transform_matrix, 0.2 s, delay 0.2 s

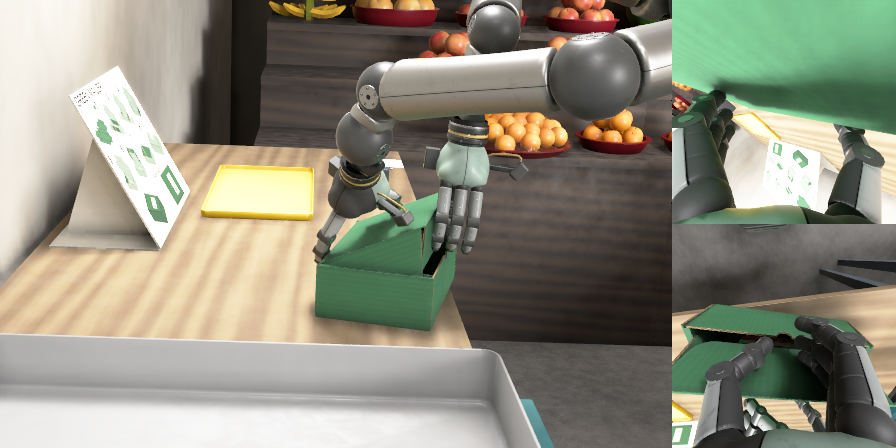R 490 78 887, 9 0 -100, 0 100 0, 25, tips 0 -22 145, 23 21 147, 0 20 147, -23 24 147. L 639 60 887, 4 -67 -74, 66 58 -49, 120, tips 0 70 145, 23 -72 146, 0 -68 147, -23 -68 147. Base. Camera 635 1555 1309, 2 -96 -27, -100 -3 4
right matrix: -0.996 -0.002 0.088 0.490 -0.002 1.000 0.000 0.078 -0.088 0.000 -0.996 0.887; gripper: 0.025; thumb: 0.000 -0.022 0.145; index: 0.023 0.021 0.147; middle: 0.000 0.020 0.147; ring: -0.023 0.024 0.147
left matrix: -0.754 0.655 0.044 0.639 0.463 0.577 -0.673 0.060 -0.466 -0.487 -0.738 0.887; gripper: 0.120; thumb: 0.000 0.070 0.145; index: 0.023 -0.072 0.146; middle: 0.000 -0.068 0.147; ring: -0.023 -0.068 0.147
base: 0.000 0.000 0.000

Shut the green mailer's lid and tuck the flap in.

right matrix: -0.990 0.003 0.139 0.488 0.002 1.000 -0.004 0.077 -0.139 -0.003 -0.990 0.886; middle: 0.000 0.021 0.147; ring: -0.023 0.017 0.145
left matrix: -0.742 0.669 0.043 0.638 0.474 0.569 -0.673 0.062 -0.474 -0.479 -0.739 0.884; index: 0.023 -0.063 0.148; middle: 0.000 -0.068 0.146
